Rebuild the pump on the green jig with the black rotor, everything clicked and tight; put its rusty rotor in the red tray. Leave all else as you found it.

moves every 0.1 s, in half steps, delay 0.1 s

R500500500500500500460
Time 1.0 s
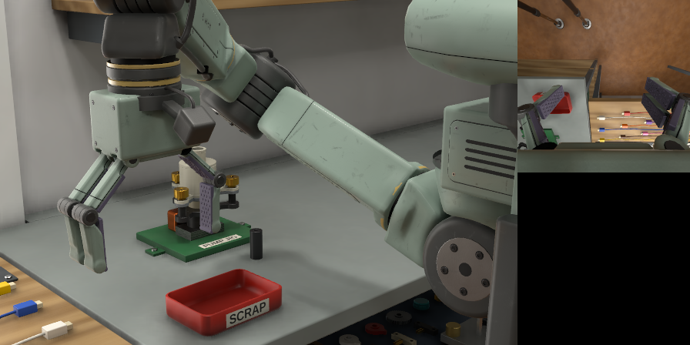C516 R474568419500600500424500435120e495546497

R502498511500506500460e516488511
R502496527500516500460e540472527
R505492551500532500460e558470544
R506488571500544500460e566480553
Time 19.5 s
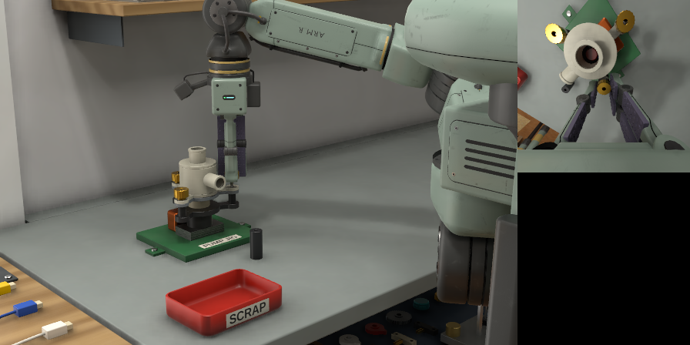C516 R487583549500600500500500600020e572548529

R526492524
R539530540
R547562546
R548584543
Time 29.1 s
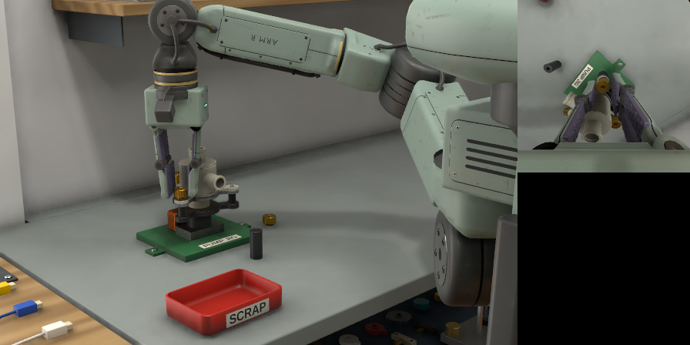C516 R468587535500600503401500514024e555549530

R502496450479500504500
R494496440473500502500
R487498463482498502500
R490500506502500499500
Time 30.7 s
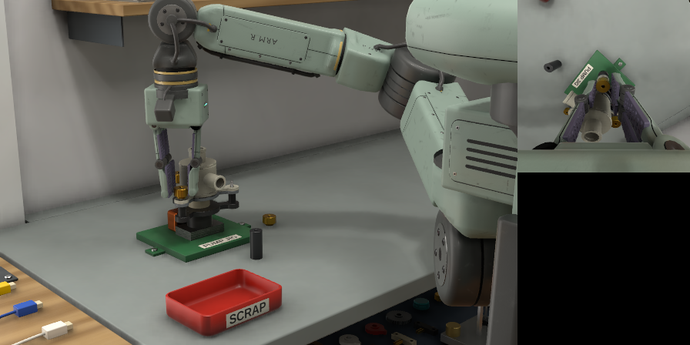C516 R468586535500600502401500514024e555549530

R502498450479500504500
R494496440473500502500
R486498462482498502500
R489500505502500499500
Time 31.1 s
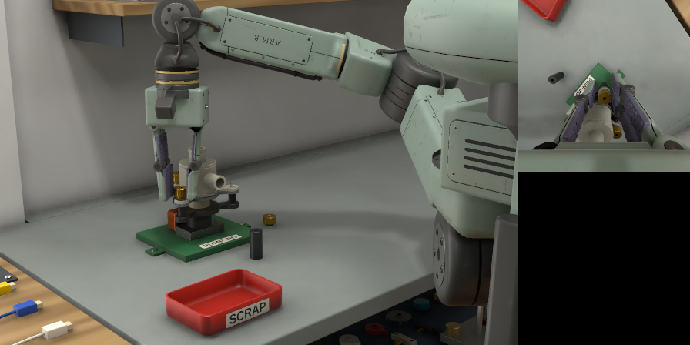C516 R468586528498600491401500514024e556551531

R497502549521500496500
R511502556526500496500
R517500539
R512500493497500502500
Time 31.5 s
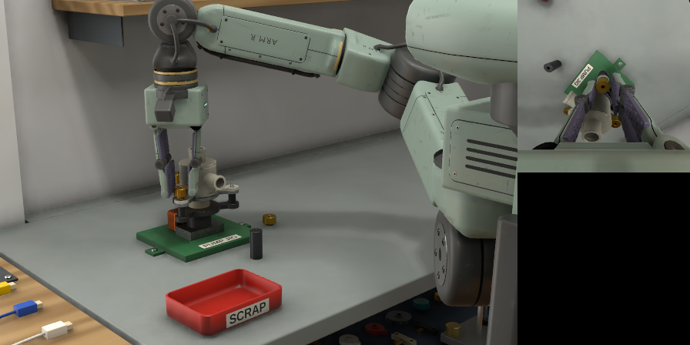C516 R468586535500600503401500514024e555549530

R502498450479500504500
R494496440473500502500
R486498462
R489500505501500497500
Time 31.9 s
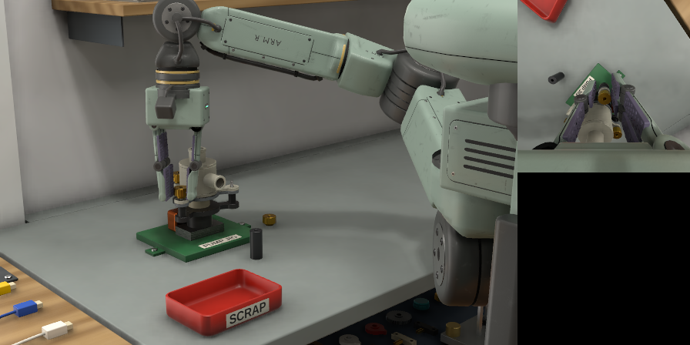C516 R468586528498600491401499514024e556551531

R496502547521500496500
R510500558526500496500
R518500541518500498500
R511502507
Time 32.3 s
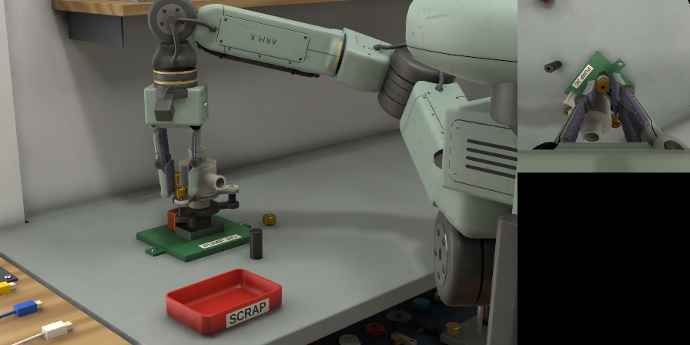C516 R469586535501600503401500514024e556548530

R501500486497500502500
R495500484494500501500
R496500490
R498500497497500499500
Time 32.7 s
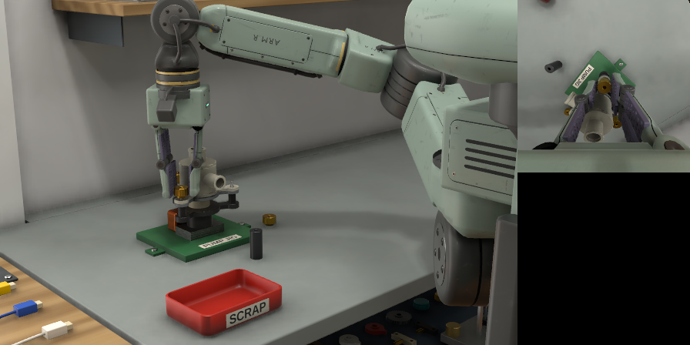C516 R468586533500600501401500514024e556549530

hold
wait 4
R500502500
hold
hold
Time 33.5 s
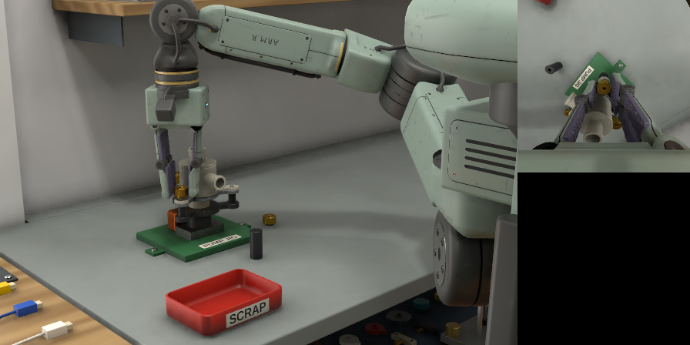C516 R468586533500600500401500514024e555549530

hold
R501498476489500502500
R500496455479500504500
R493498462482498502500
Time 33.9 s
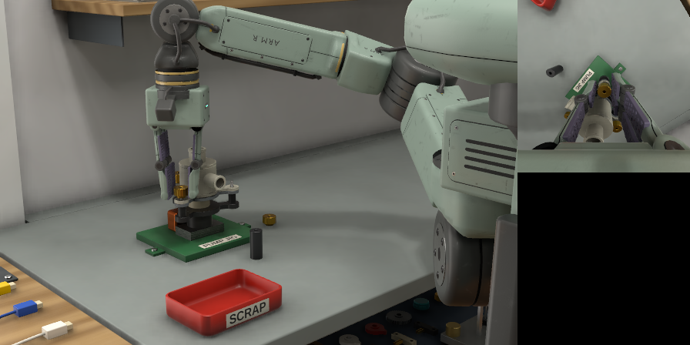C516 R468586530499600496401500515025e556550531

R488500488493498500500
R493502530512500497500
R503502559526502496500
R515500547524500497500
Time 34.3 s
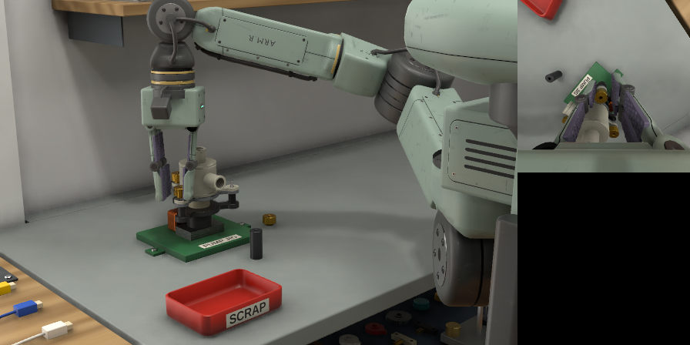C516 R467586531500600495401501514026e554551531

R514500519510500501500
R508500471488500503500
R498498440473500505500e503514505
R489498448478498502500
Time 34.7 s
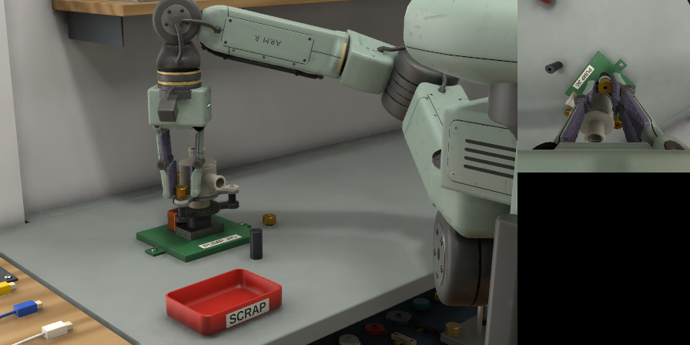C516 R469586532499600497401499515025e556549531

R485498483
R491500531512500497500
R503502559526500496500
R515500547524500497500
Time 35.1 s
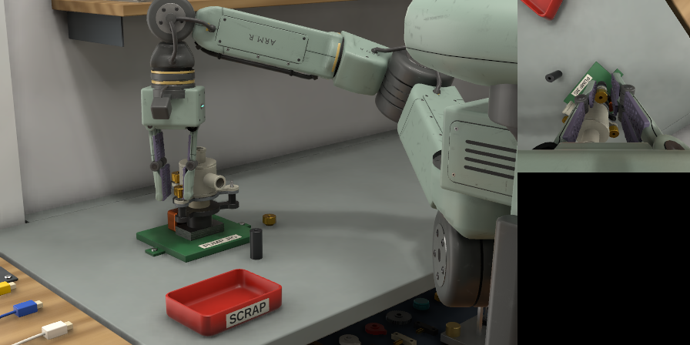C516 R467586531500600496401501514026e554550531

R516500514507500500500
R508500467487500501500
R497498441473500505500
R488498453478500502500
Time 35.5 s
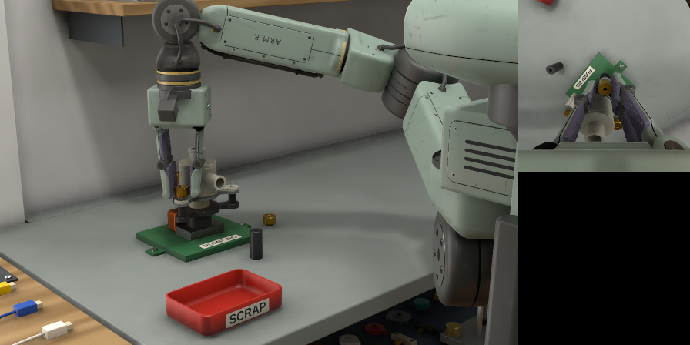C516 R468586531499600497401500514025e556549530

R486500485493500500500
R490502530512500497500
R503502559526500496500
R516500549522500498500
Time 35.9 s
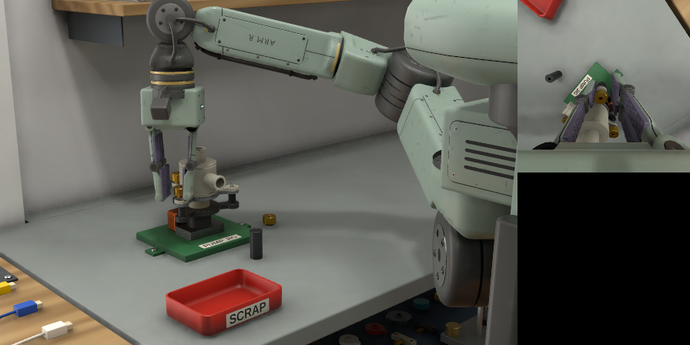C516 R467586531500600496401501514027e554550531

R515500517510500501500
R508500467488500503500
R498496440473500502500
R488498453476500503500
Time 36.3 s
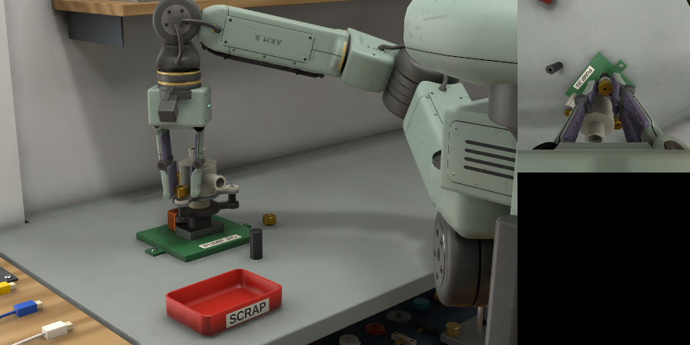C516 R468586529498600494401499514025e556550531

R487500487492500498500
R491500531512500497500
R502502557526500496500
R515500547522500498500
